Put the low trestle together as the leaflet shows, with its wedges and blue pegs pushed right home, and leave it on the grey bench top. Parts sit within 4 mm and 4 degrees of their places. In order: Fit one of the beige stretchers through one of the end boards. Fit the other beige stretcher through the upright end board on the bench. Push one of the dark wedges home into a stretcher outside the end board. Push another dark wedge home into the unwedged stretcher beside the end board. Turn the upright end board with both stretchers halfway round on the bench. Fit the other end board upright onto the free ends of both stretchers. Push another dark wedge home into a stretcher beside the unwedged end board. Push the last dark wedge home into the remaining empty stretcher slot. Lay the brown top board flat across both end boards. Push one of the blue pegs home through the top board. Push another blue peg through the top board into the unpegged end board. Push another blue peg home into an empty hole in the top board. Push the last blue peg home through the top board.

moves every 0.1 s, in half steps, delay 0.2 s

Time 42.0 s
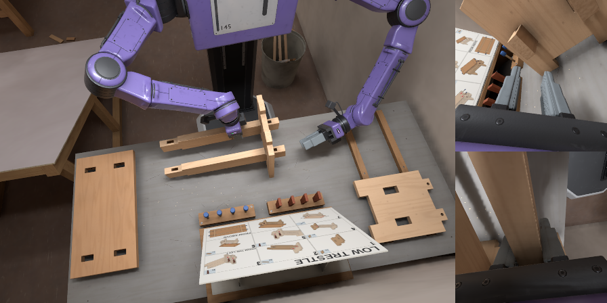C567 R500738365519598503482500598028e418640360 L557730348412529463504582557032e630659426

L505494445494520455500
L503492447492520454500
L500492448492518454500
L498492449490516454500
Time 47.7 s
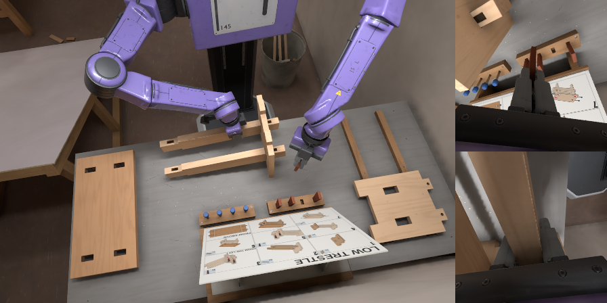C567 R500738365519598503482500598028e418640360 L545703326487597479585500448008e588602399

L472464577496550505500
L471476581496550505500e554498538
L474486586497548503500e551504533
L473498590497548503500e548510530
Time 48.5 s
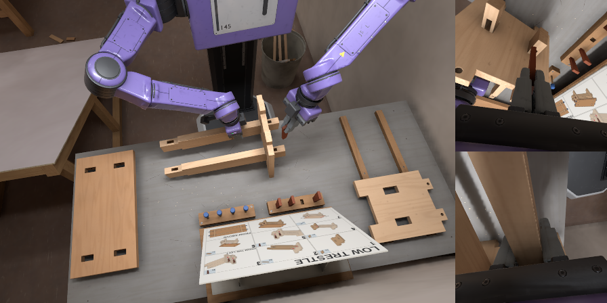C567 R500738365519598503482500598028e418640360 L536695352472595487544500410008e604600410

L463522579499540504500e513514499
L467526559499530502500e501512488
L470526539499520502500
L476522520499510502500
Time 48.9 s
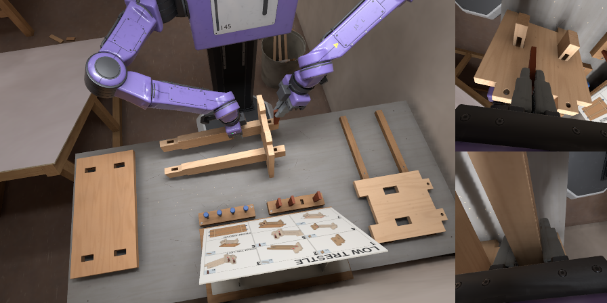C567 R500738365519598503482500598028e418640360 L531699367467594493520500402008e607602411

L483516510
L491510504
hold
hold
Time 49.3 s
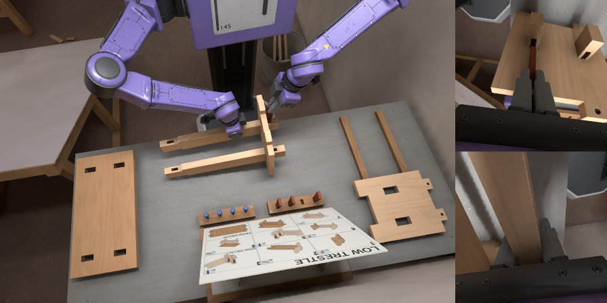C567 R500738365519598503482500598028e418640360 L527702370466594495514500401008e605603408

hold
L501504502
L501510502501500498500
L503516503
L501522502
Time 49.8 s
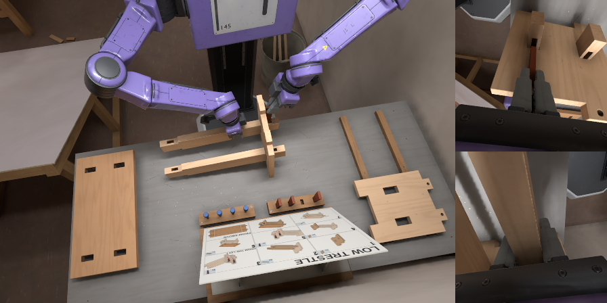C567 R500738365519598503482500598028e418640360 L527703370466594495514500401008e604603408

L503530503
L504538501
L504546501498500501500
L503552503499498502500
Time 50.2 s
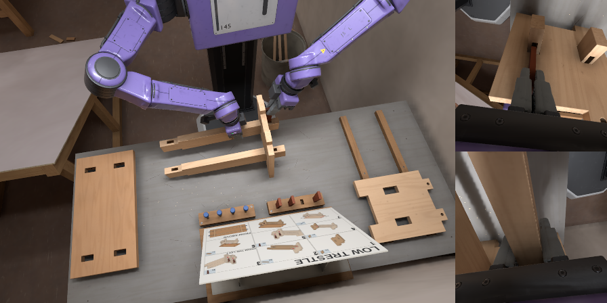C567 R500738365519598503482500598028e418640360 L527707370467594496514500401008e603604406

L501554502499498504500
L501548502499496504500
L501542502498496506500
L501532502498496506500
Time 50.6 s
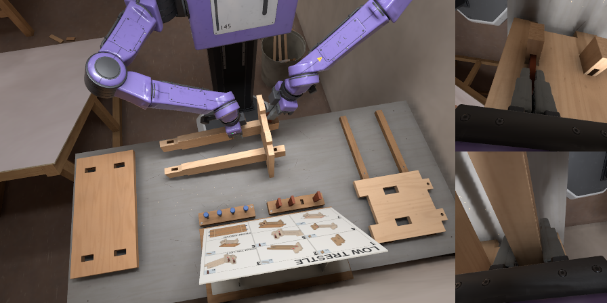C567 R500738365519598503482500598028e418640360 L527716370466594495515500401008e600607401

L501528502498496506500e499516489
L499526504498496506500
L499528504
L498528501
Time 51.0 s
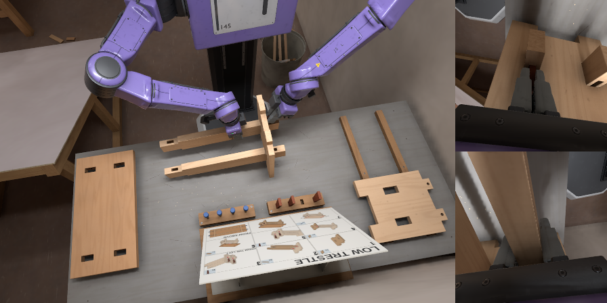C567 R500737365518598503482500598028e419640359 L528720371463593493517499401008e600608400

L499522502501498502500
hold
hold
L499518502
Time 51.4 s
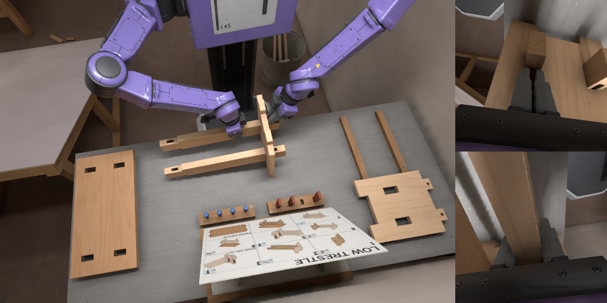C567 R500737365519598503482500598028e419640359 L528721371462592492518499402008e600609400

hold
hold
L499508502502500501522
L499500502
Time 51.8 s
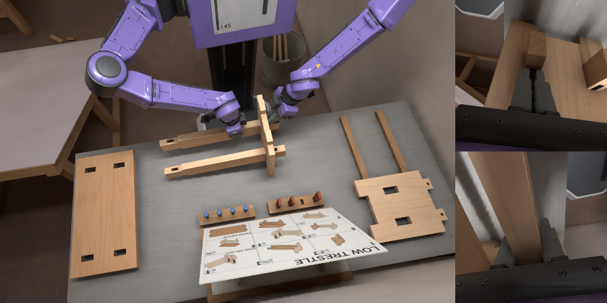C567 R500737365518598503482500598028e419640360 L528721371462592492518499402008e600609400

L503488497
L506472500
L518458497501496498500
L528450489501492498500
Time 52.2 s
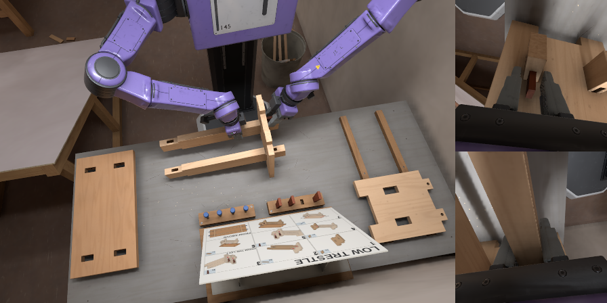C567 R500738365519598503482500598028e418640360 L528721371461592493518500402030e601609401

L541448472504484495500
L547456457506476493503
L552470442508466494500
L551484431508458494500e500494506
